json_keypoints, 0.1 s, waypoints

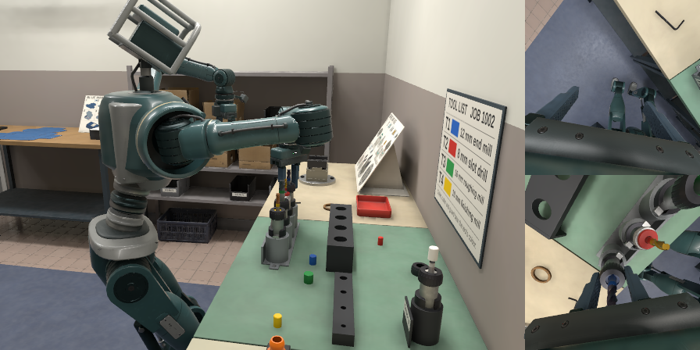R 408 -115 134, 0 0 -100, -96 -28 0, 40. L 341 239 231, 0 0 -100, 0 -100 0, 110. Base. Camera -183 -1179 512, 41 87 -27, 90 -43 0
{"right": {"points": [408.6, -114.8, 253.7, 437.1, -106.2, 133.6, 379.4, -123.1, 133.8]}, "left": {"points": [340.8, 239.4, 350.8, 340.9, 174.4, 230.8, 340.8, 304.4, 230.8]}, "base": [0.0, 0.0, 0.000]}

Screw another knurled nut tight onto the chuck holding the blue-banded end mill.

{"right": {"points": [409.1, -113.7, 253.7, 444.5, -102.6, 133.6, 372.4, -123.9, 133.9]}, "left": {"points": [340.9, 239.6, 350.5, 341.1, 174.6, 230.5, 340.9, 304.6, 230.5]}, "base": [0.1, -0.1, 0.000]}
